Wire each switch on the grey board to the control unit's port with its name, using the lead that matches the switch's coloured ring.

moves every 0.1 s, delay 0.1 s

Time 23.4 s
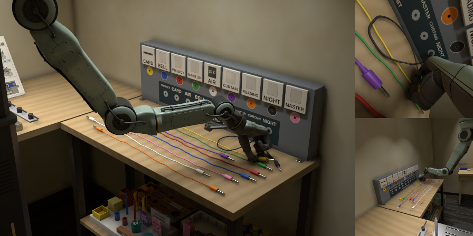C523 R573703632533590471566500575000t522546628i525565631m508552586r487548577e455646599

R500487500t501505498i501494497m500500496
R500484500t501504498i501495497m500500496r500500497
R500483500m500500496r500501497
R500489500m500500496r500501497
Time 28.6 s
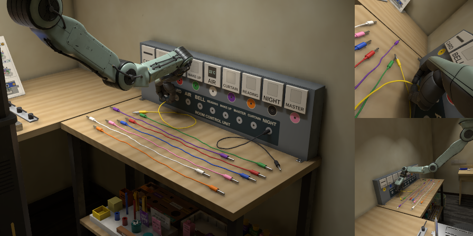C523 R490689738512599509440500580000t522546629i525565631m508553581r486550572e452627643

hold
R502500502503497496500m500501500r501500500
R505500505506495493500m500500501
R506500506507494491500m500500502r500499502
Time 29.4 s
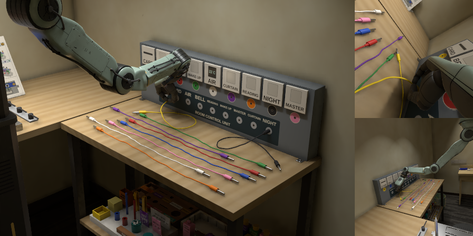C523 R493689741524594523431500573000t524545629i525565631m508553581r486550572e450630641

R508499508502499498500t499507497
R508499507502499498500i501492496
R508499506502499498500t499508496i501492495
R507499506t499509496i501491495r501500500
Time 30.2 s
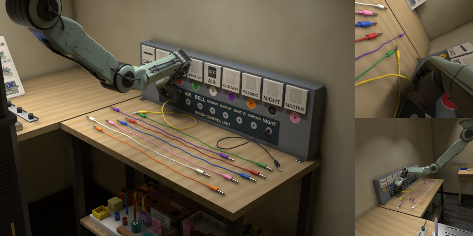C523 R494689743527592527429500571000t524545628i525565631m508553581r487550571e451629642

Rr500501499
R503498501t499507496i501494496m500500501r500500501
R499498497t499497499i500504498m500501504r500500504
R495497494t498490500i498512499m500501506r500498507
R491494491500501501500t499489501i499513500r500499506
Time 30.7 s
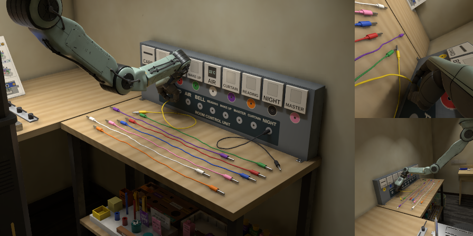C523 R494689742528592527430500571000t523544628i525567630m508553583r486550574e449632640

R487490488498505502500i499509501r500499505
R484486487497510504500m500500502
R485492489495517506500m500499504
R488500491494524508500
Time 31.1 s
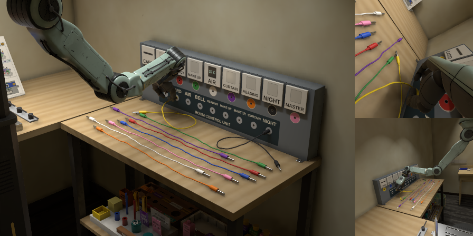C523 R489685737527593523435500576012t522535629i523579630m508554586r486549580e445637636

R490503493495526510500
R490504494496526511500i500499500
R491505494496527511500
R491506493497527511500
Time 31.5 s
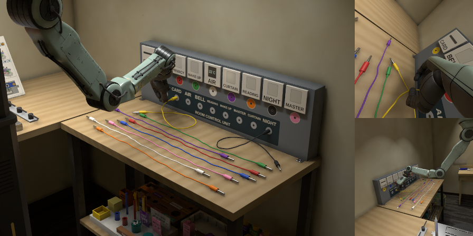C523 R484686733519598507468499595012t522534629i523579630m508553590r486549580e439642632

R491505493499527511500
R491506493500526512500
R491505493502526512500
R491506492502527511500
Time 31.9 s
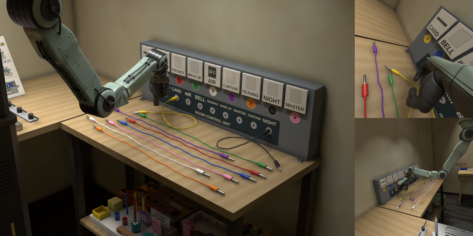C523 R479688730502600500509500600012t522534629i523578630m508553590r486549580e434646628

R491506491503527511500
R491505491505526510500
R492505491505524509500
R492505492505522508500
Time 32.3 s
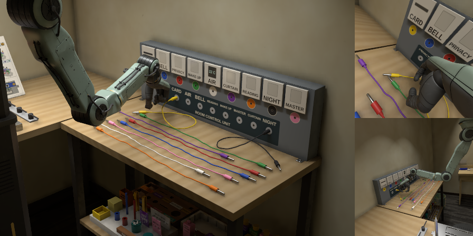C523 R474691726487599508548499588012t522534629i523578630m508553590r486549580e428651621

R494504494504517506500
R496504496503512503500
R498502498502507502500
hold
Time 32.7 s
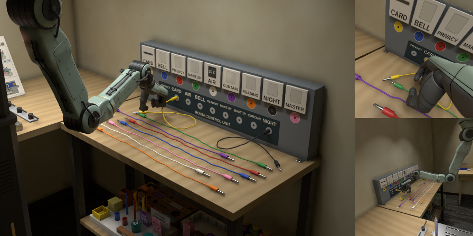C523 R472692724481596519570500572012t522534629i523578630m508553590r486549580e423654615

hold
R500500500
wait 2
R497504502t500503500i500497500
R494510504t500502499i500498499m500500499r500500499
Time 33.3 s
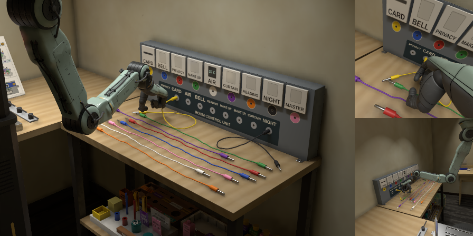C523 R471692724481596520571500570012t522534629i523578630m508553590r486549580e422655615

R492515506t500507497i501493497m500500497r500500497
R491517507500499500500t500501500i500499500m500499500r501500500
R494516505t500502499i500497499m500499500r500500499
R496514503t500497502i500502502m500500502r500500502
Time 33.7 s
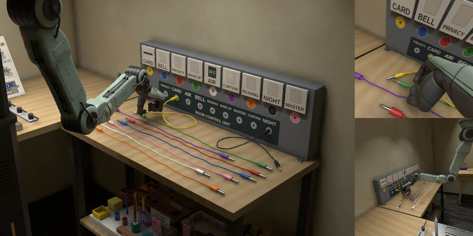C523 R468698726480596520571500571004t522539627i524573629m508553588r487549578e421655615

R498512501t500499501
R500510500r500500501
R500508500
R500505500
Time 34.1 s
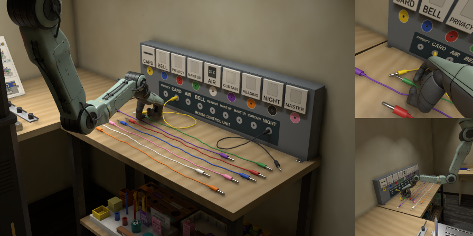C523 R467704727480596520570500571007t522537629i524575631m508552590r487548580e421655615

hold
R500502500
R500502500
hold
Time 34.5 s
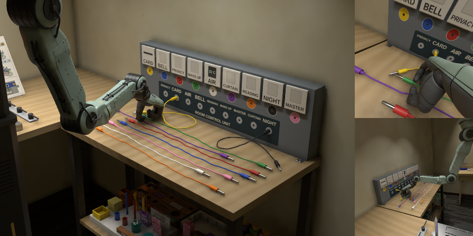C523 R467705727480596520571500571007t523538628i524575631m508553590r487549580e421655615

hold
Rt500502500i500498500
Rt500505500i500495500
Ri500495500
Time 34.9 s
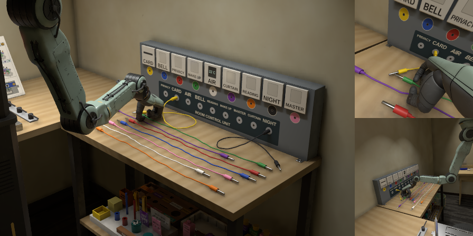C523 R467705727480596520571500571006t523538628i524574631m508553590r487548580e421655615

Ri500495500
Rt500502500i501495500
Rt500503500i501495500
Rt499503500i500495500
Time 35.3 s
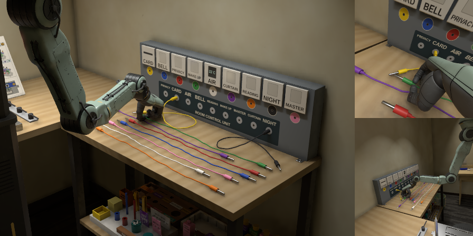C523 R467705727480596520571500571000t523543628i525566631m508553590r487548580e421655615

Rt499504500i500495499
Rt500502499i501497498m500500499
Rt500506497i501494496m500500497r500500497
Rt501510495i502490494m500499496r500500496
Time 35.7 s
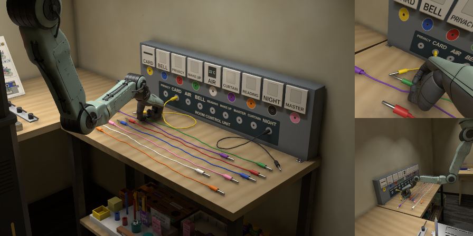C523 R467705727480596520571500571000t523544628i525564631m508553589r487549580e421655615

Rm500500496
Rm500500496r500500497
R500498500m500500496r500500497
R500495500m500500496r500500497
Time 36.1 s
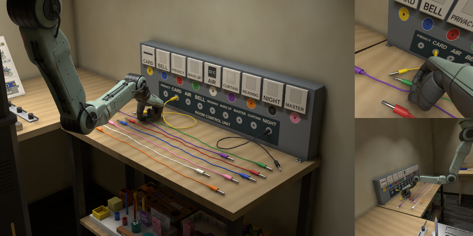C523 R467705727480596520571500571000t523544628i525563630m508552584r487549575e421655615

R500491500m500500496r500501497
R500487500t501510496m500500496r500501497
R500484500
R500483500m500501497r500501497
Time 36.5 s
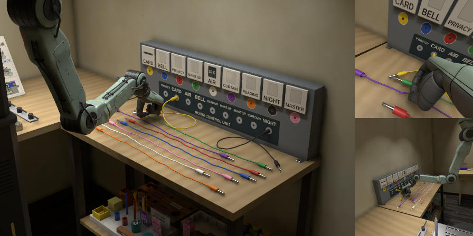C523 R467700727481596520571500571000t523545628i525563631m509552578r487550571e421655615

R500489500
hold
R500500500499500500500i502490494m500501499r500501499
hold
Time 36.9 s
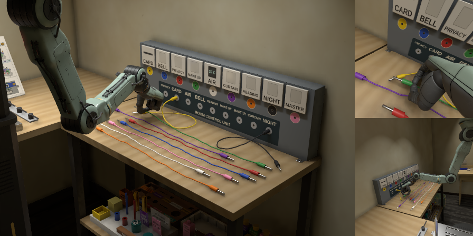C523 R467697727481596520571500571000t523545628i525563631m509554576r487550568e421655615

hold
R504493498501506499500
R509486494501514499500
R513481491501521499500
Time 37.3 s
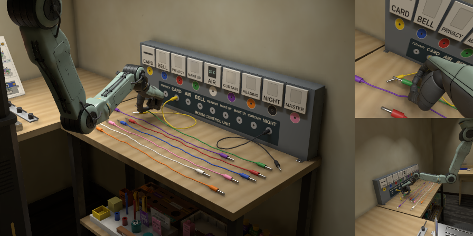C523 R469694726483596522577499563000t523545628i525563631m509554576r487551568e420655615

R517478489500526498500
R518477488500528497500
R518479488500529497500
R518482489500529498500
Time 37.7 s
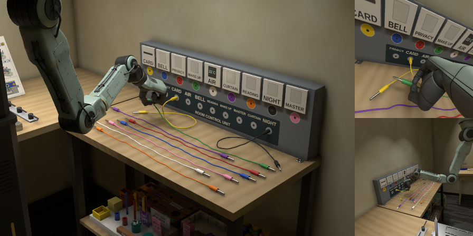C523 R476685722495596527595496532000t523545628i525563631m509554576r487551568e419655616

R518483489499529498500
R518486489499529497500
R518488489499529497500
R518488489498529498500
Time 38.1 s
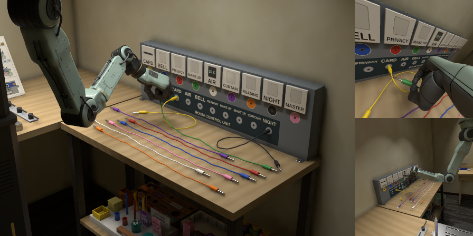C523 R485679717510596526599493489000t523545628i525563631m509554576r487551568e419652623

R518487490497529498500
R518486490497529498500
R519485490498529498500
R521484492498529498500
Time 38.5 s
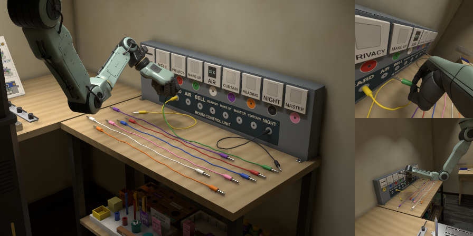C523 R494672711524596516581489443000t523545628i525563631m509554576r487551568e425643638

R522486495497527499500
R521493501497519500500
R518500506498510500500
R511502506
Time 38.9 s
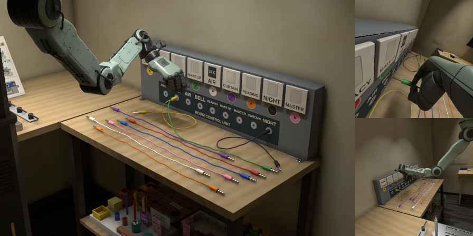C523 R503668710528596505562486423000t523545628i525563631m509554576r487551568e431633648

R504501504
R501500502501500500500
hold
hold
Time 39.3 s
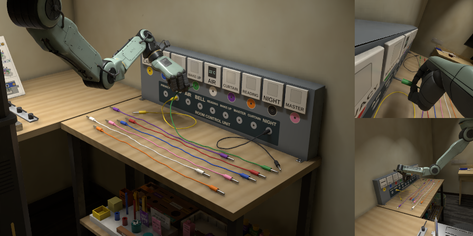C523 R505669712528596505561487422000t523545628i525563631m509554576r487551568e433629652

hold
R504500502500499499500
R507500505
R507499506
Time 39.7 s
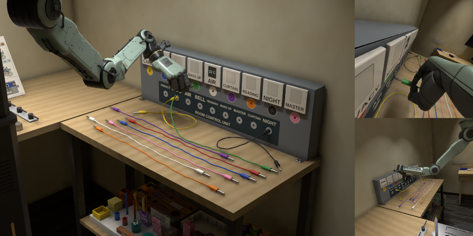C523 R506669713529596505561486422000t523545628i525563631m509554576r487551568e434628653

R505500505
R505500505
R504499504
R503499502
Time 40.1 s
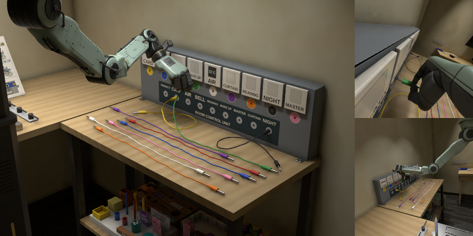C523 R509669715529596505561486422000t523545628i525563631m509554576r487551568e436625655

hold
hold
hold
R502500503t502514493i503486492
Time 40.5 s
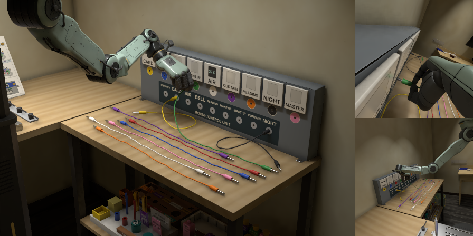C523 R509669715529596505561486422000t522545628i525563631m509554576r487551568e436625655

R506500506t502515492i503485491
R508500507t502516491
R508500508i503485490
R507499507
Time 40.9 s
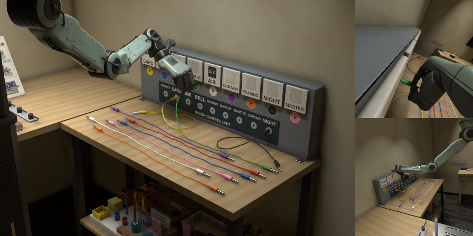C523 R511669717529596505561486422000t522545628i525563631m509554576r487551568e437622657

R507499507
R509499509
R508500508
R507499507
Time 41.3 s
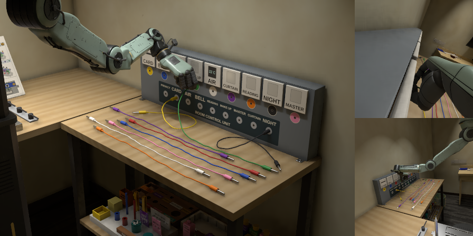C523 R513669719529596505561486422000t522545628i526563631m509554576r487551568e439618660

R508499508
hold
hold
R504499503
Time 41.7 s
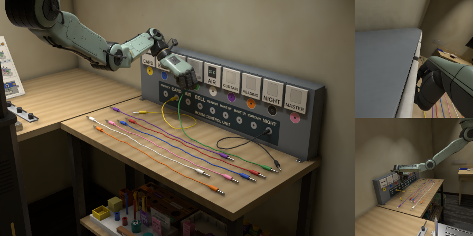C523 R513669719529596505561486422000t522546628i525563631m509554576r487551568e440616661

R499499499t502509495i502491494m500499503r500499502
R495496495t500498498i499505498m500498509r500498507
R492492491t500490502i498514500m499499508r500498510
R491488483499498501500t499489502i497516501m499499509r500498508
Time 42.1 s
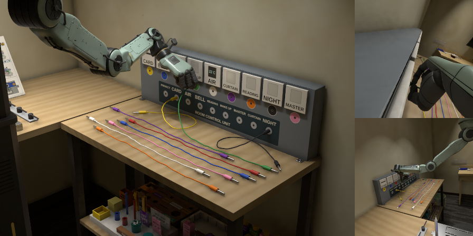C523 R512667718529596506561486422000t522542628i525569629m508552583r487549575e438622657

R492485477498495502500t500492501i498510501m500500506r500499505
R498488472498493503500
R507494466497489504500
R514497461495485505500m500500501
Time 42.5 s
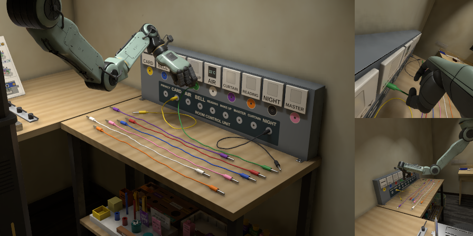C523 R511662706524597506570487430012t522534629i523579630m508552589r487548580e435634646

R520498458494483506500
R527498454493480507500
R533498451492477507500
R537499451491475506500
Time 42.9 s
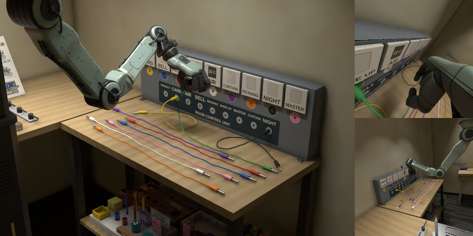C523 R522661686512599502589490456012t522534629i523579630m508552590r487548580e439643631

R539500452491475505500
R540500453490475504500
R540499453489474503500
R539499453489474502500
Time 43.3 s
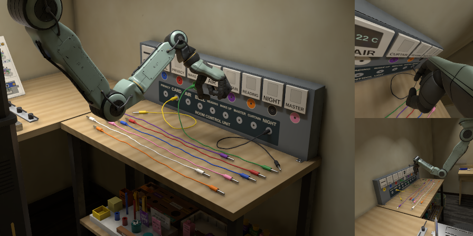C523 R537661667507599492599493490012t522534629i523579630m508552590r487548580e444645621

R538499452489475501500
R538500453489475500500
R538504453489475499500
R536512454489475497500
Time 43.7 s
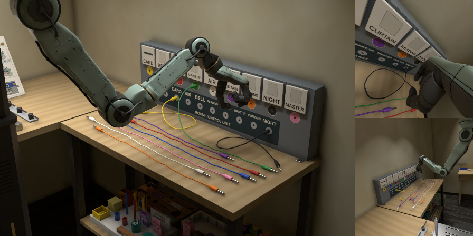C523 R556661643512597477594497534012t522534629i523579630m508552590r487548580e454645608

R533523456490477497500
R528535461491480497500
R523543467493483496500
R518546474495486496500
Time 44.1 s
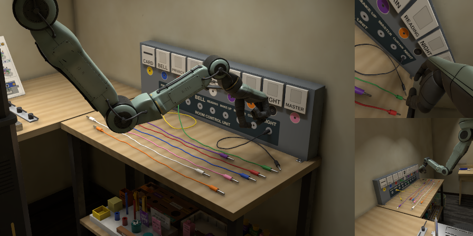C523 R569672627523593470580500560012t522534629i523579630m508552590r487548580e456646600

R514541480496489497500
R509531486497492498500
R505520492499495498500
R502510497
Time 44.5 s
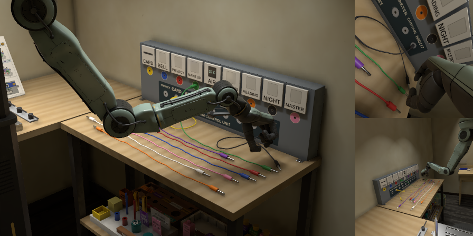C523 R575688618531590469570500571012t522534629i523579630m508552590r487548580e456647594

R500504499
hold
hold
hold
R500506501499499500500t500503500i500497500
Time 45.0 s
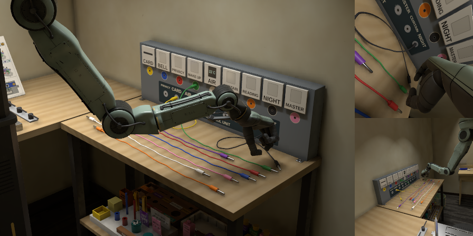C523 R575689618532590470570499572012t522534629i523579630m508552590r487548580e455647594

R500512501t500502499i500498499
R500518502500498501500t500507497i501494497m500500497r500501498
R500521502500497501500t500501500i500498500m499500500r500501500
R500520501t500502499i500497499m500500499r500500499
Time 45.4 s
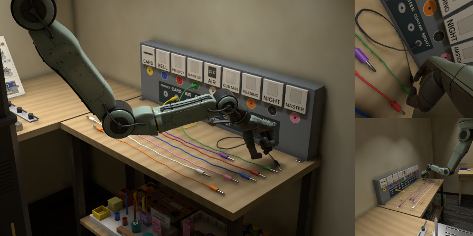C523 R575694618532590470568500573007t522538628i524575629m508552589r487548579e455647594

R500516500t500497502i500501502m500500502r500500501
R500513500t500499500i500499500m500500501
R500510500t500499501i500501501r500500501
R500508500
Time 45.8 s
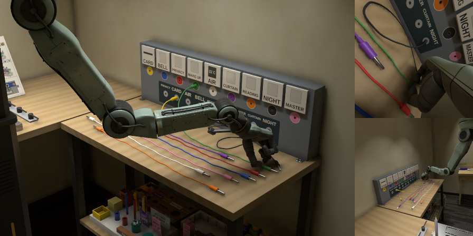C523 R575702618532590470567501574007t522537628i524574630m508552589r487549579e456647594

R499506500
hold
hold
hold
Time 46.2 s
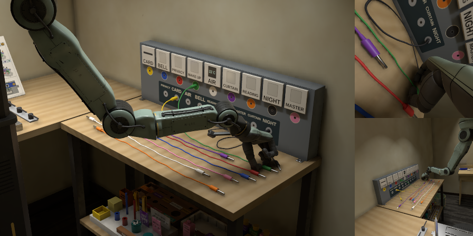C523 R575704618532590470567500574007t522537629i524575630m508552589r487549580e455647594

Ri499501501
hold
hold
Rt500501500i500500501
Rt500505500i500496501
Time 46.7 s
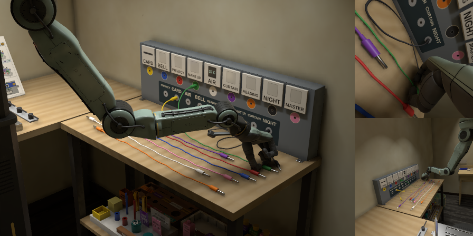C523 R575704618532590470567500574007t522537629i524575630m508552589r487549580e455647594

hold
Ri501496500
Rt500503500i501495500
hold
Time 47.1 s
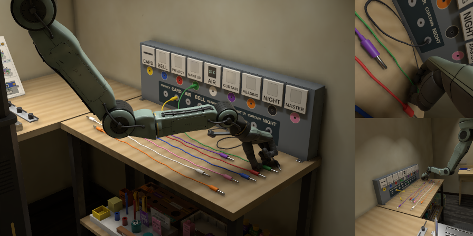C523 R575704619532590470567500574001t522542629i524571630m508552589r487549580e455647594

R499503500t500503500i500496501
Rt500503500i500496501
Rt500504500i500496501
Rt500499500i500498501
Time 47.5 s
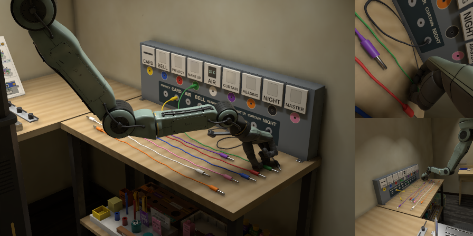C523 R575704619532590470567500574000t522545629i525567630m508552589r487549580e456647594

Rt501504497i501496498m500500499r500500499
Rt501508495i501493496m500500497r500500496
Rt501511494i502490494m500500496
R499501499i502490495m500500496r500500496
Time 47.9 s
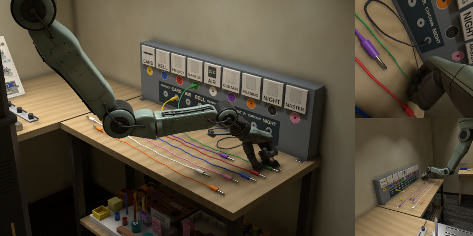C523 R575704619532590470567500574000t522545629i525566630m508552587r487549577e456647594

R499497499m500500496r500500497
R500492499t501508497i501492497m500500496r500500497
R500487500t501505499i501495498m500500496r500501497
R500484500t501504499i501496498m500500496r500501497
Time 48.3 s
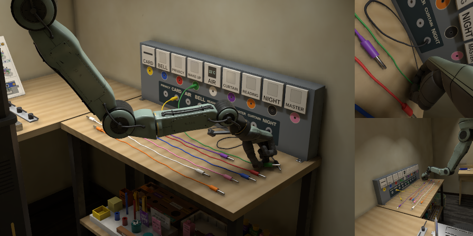C523 R575702618532590470567501574000t521547628i525565631m508552582r487549573e455647594

R500483500m500500496r500501497
R500489500m500501498
R500496500r500501499
hold
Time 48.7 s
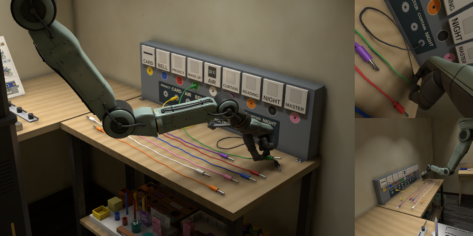C523 R575696618532590470567501574000t522547628i525565631m508552578r487550570e455647594

hold
R487493501500496500500
R473486501501492501500
R460480504501489501500m500500501r500500501
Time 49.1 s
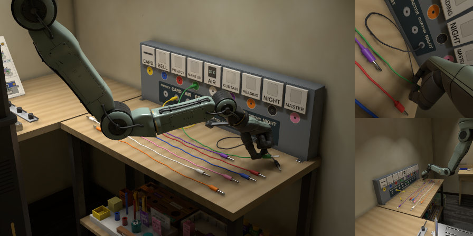C523 R571694619533590471564501577000t522547628i525565631m508553578r487551569e454648593

R451476509501486502500m500500502
R448479516501483503500m500500502r500499502
R449484523502482503500m500500502r500499502
R451490530502481504500m500500502r500499502
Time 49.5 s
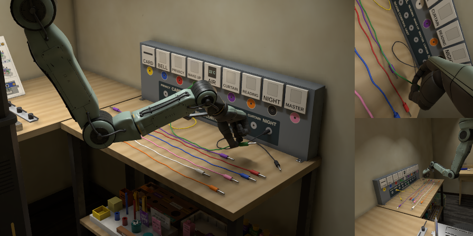C523 R548684626537591483542500591000t522547628i525565631m508553580r487550571e438655590

R453493535501481504500m500500502r500500502
R456497540501480504500m500500502
R458500543501480504500r500500501
R461501545500479504500
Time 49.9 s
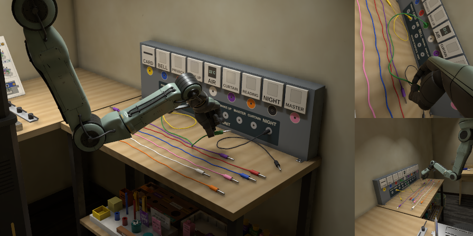C523 R528682643536593495514500599000t522547628i525565631m508553582r487550573e431657592

R466502546500479505500
R481505548501479505500
R497507549501480504500
R513508543500487503500
